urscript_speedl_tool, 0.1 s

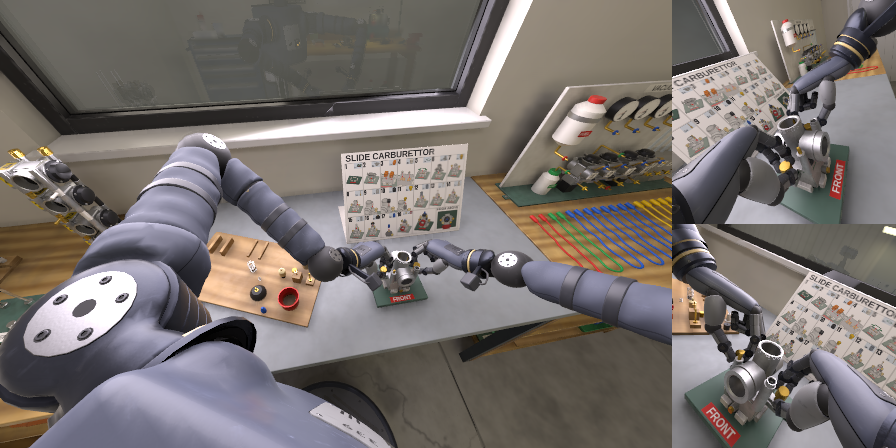R 230 548 332, -35 94 8, -45 -24 86, 11, tips 13 35 123, 24 60 125, 6 61 125, -10 40 61, -21 40 55. L 128 548 318, 40 91 -2, -57 24 -78, 4, tips 22 -39 122, 26 -60 125, 4 -58 122, -10 -42 57, -21 -40 52. Base. Head 32 48. Camera 632, 0 74 67, 100 0 0

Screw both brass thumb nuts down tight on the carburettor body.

speedl(in_tool([-0.002, -0.002, -0.002, -0.36, -0.27, 1.09]), a=5) # right
rq_move(255) # right
set_thumb([-0.001, -0.026, 0.011]) # right
set_index([0.001, 0.010, 0.006]) # right
set_middle([0.001, 0.019, 0.010]) # right
set_ring([0.000, 0.004, -0.015]) # right
set_little([0.000, 0.000, 0.000]) # right
speedl(in_tool([-0.004, 0.004, -0.001, -0.39, 0.29, 1.08]), a=5) # left
rq_move(255) # left
set_thumb([-0.007, 0.052, 0.027]) # left
set_index([0.004, -0.025, 0.014]) # left
set_middle([0.003, -0.030, 0.015]) # left
set_ring([0.000, 0.000, 0.000]) # left
set_little([0.000, 0.000, 0.000]) # left
set_base([0.000, 0.000, 0.00])
set_head([0.00, 0.00])
